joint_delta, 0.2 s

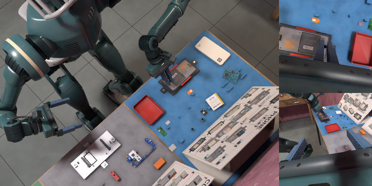R joints -13 33 43 139 -66 89 -49, 287 -232 201, 34 88 -32, 94 -30 18, 110. L joints 58 48 -73 133 -144 90 75, 428 149 55, 56 -3 -83, -5 -100 0, 9. Torso joints 328. Base. Camera 791 -321 1400, -29 24 -93, 73 68 -5

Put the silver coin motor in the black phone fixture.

R500500500500500500500500 L481517491536483507514499
